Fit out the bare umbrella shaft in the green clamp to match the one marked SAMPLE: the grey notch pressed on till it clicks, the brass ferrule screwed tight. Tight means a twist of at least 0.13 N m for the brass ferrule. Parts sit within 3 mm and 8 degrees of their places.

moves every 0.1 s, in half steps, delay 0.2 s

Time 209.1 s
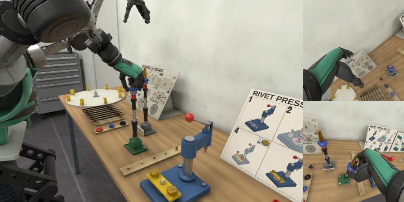C519 R479549435498594535600500505017t511526624i517573625m506543570r490541562l479539556e459488333 L481485502500600500410500456096t515512623i521394624m504394625r487393622l472396602e409503496

R500500502
Rm500500497r500501498l500501498
hold
R500500502500502500500t511525492m500501498r500501498
R500500502500510500500
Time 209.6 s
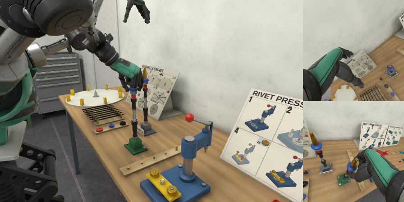C519 R479549434504594535599500489016t510526624i516572625m506543565r490542558l479540552e459486337 L481485501500600500410500456096t515512623i521394624m504394625r487393622l472396602e409503496

R499500504500520500500t511525492m500501499r500501499l500501499
R499500506500526500500e498478538
R499500506500526500500
R499498506500526500500t513525492
R501500504500526500500
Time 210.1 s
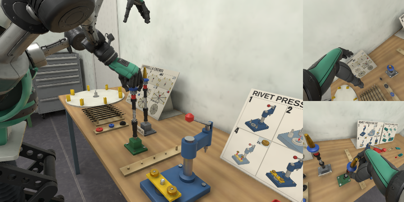C519 R479549434507594534598500481017t511526624i516572625m506545563r490543556l478541551e458483341 L481485501500600500410500456096t515512623i521394624m504394625r487393622l472396602e409503496

R501500504498518500500
hold
R500498500500502500500
hold
R500500500500502500500
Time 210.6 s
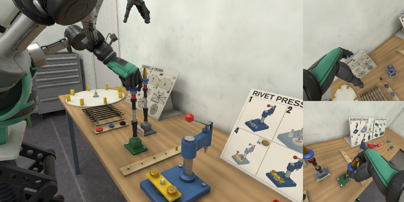C519 R479549435513594532593500463017t514526624i516572625m506545563r490543556l478542551e458481348 L481485502500600500410500456096t515512623i521394624m504394625r487393622l472396602e409503497

R500500500500512500500
R498498500500522500500
R498498500500526500500
R498498500500526500500
R496498499500528500500
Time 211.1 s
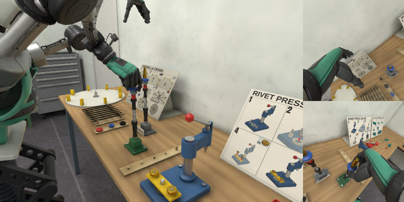C519 R479549435515594531590500456017t514526624i516572625m506545563r490543556l478542551e458480350 L481485501500600500410500456096t515512623i521394624m504394625r487393622l472396602e409503497

R498498500500526500500
R498498500500516500500
R498498500500508500500
hold
hold
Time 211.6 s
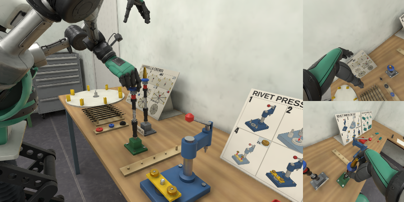C519 R479549435520594528580500440017t514526624i517572626m506545563r490543556l478542551e457479357 L481485502500600500410500456096t515512623i521394624m504394625r487393622l472396602e409503497

Rt510525492
R500498500500506500500
R500498500500516500500
R498498502500524500500
R498498502500528500500e493494533
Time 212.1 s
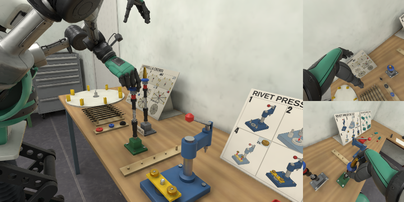C519 R479549435521594527578500438017t515526624i517572625m506545563r490543556l478542551e457479358 L481485501500600500410500456096t515512623i521394624m504394625r487393622l472396602e409503497

R500498502500528500500
R500498502500528500500
R500498502500522500500
R500498500
Rt512525492
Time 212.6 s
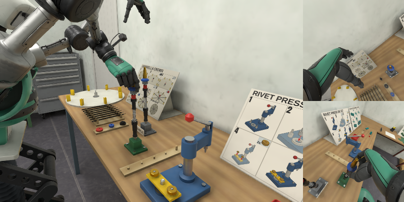C519 R479549435526594522563500422017t514526624i517572626m506545563r490543556l478542551e456479365 L481485502500600500410500456096t515512623i521394624m504394625r487393622l472396602e409503496

hold
hold
hold
hold
Rt510524492i502477493
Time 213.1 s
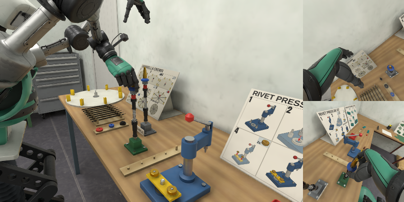C519 R479549435527594521560500420018t516526624i516572626m506545563r490543556l478542551e456479366 L481485501500600500410500456096t515512623i521394624m504394625r487393622l472396602e409503496

Rt505512497i500489497
Rt500499500i500501500
hold
Rt501499500i500501500
R498498500500502500500t501499500i500502500
Rt501497500i500503500
Rt501489500i500508500m500499505r500499502l500499501
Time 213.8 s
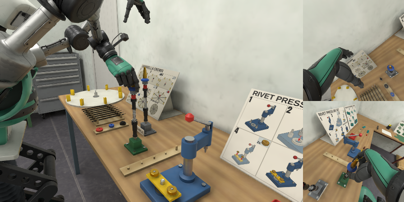C519 R479549435527594521559501419021t515523624i516574626m506545563r490543556l478542551e456479367 L481485501500600500410500456096t515512623i521394624m504394625r487393622l472396602e409503496

Rt500490500i499507500m500498507r500498506l501498505
Ri499503500m500499507r500499504l500499504
Rm500500506r500499502l500499503
Rr500498504l501498503
hold
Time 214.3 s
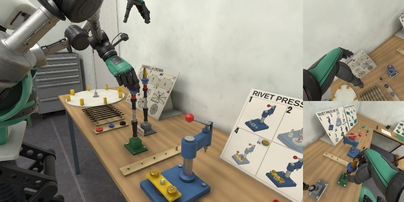C519 R479548435528594521559501419034t515513624i515582626m506543571r490541561l478540555e456479367 L481485501500600500410500456096t515512623i521394624m504394625r487393622l472396602e409503496

Rl501499502
Rm500500501r500500502l500500501
R500488498500496500500
R500472498500486500500r500501501l500501501
R500452498500476500500r500501501
R500436498500470500500l500501501
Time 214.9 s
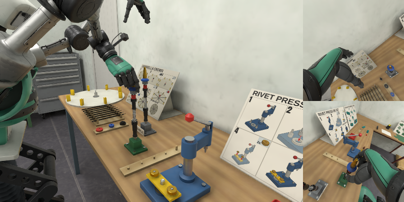C519 R479548435527594521560500420035t515512624i515581626m506543574r490539565l479538558e456478366 L481485502500600500410500456096t515512623i521394624m504394625r487393622l472396602e409503497

R498428498500466500500
R499428496500464500500
R488440486500464500500e484490439
R470458471500466500500
R454472456500466500500e495516418
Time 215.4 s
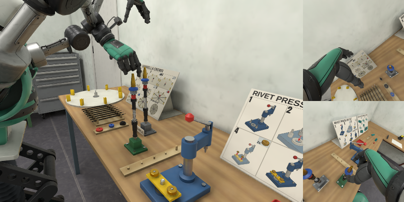C519 R478532435521594527579500439035t515512624i515581626m506543574r490540566l479539559e454475354 L481485501500600500410500456096t515512623i521394624m504394625r487393622l472396602e409503496

R446478449500464500500e504536412
R444480444500464500500e498540413
R446480447500464502500e497546416
R453482454500470502500e499546433
R465488466500478502500
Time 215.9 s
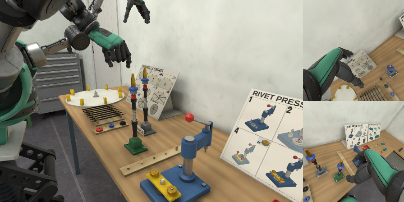C519 R467524424512594533594499467035t515512624i515581626m506543574r490540566l479539559e452480333 L481485501500600500410500456096t515512623i521394624m504394625r487393622l472396602e409503496

R479494480500488502500
R491496492
hold
hold
hold
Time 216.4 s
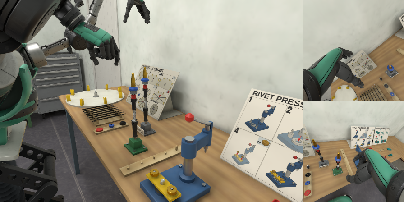C519 R459521416506594535599500484035t515512624i515581626m506543574r490540566l479539559e452488321 L481485501500600500410500456096t515512623i521394624m504394625r487393622l472396602e409503496

hold
hold
hold
hold
hold
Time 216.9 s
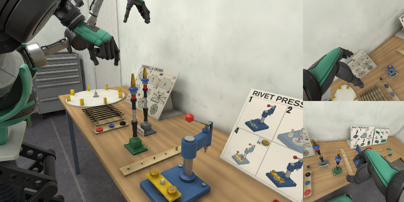C519 R459521416506594534599500484035t515512624i515581626m506543574r490540566l479539559e452488321 L481485501500600500410500456096t515512623i521394624m504394625r487393622l472396602e409503496

hold
hold
hold
hold
hold
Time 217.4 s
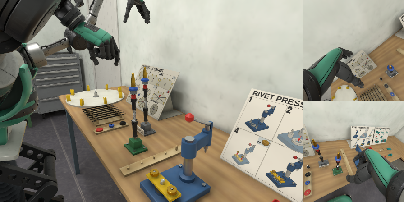C519 R459521416506594534599500484035t515512624i515581626m506543574r490540566l479539559e452488321 L481485501500600500410500456096t515512623i521394624m504394625r487393622l472396602e409503496

done
